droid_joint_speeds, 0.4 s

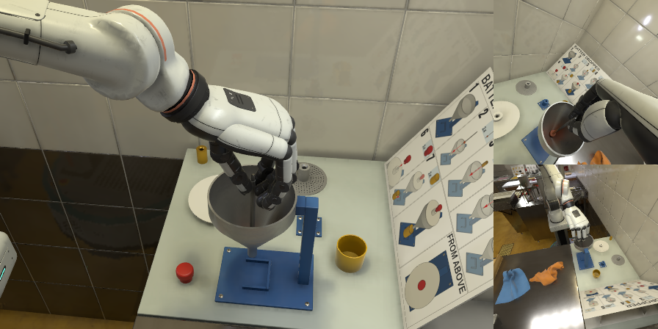R joints -9 0 111 -1 34 -19, 628 126 1099, 5 3 -100, 97 23 5, 0, tips 21 55 176, 29 78 179, 6 74 176, -18 71 173, -39 73 155. Torso joints 517. Base. Camera 623 -410 1621, -1 74 -67, 100 0 -1

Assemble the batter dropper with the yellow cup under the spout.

[0.00, 0.01, 0.01, 0.01, -0.02, 0.00, 1.00, -0.001, -0.027, 0.008, 0.002, 0.031, 0.010, 0.000, 0.015, 0.005, 0.001, -0.006, -0.005, 0.001, -0.003, -0.001, 0.000, 0.000, 0.000, 0.000]
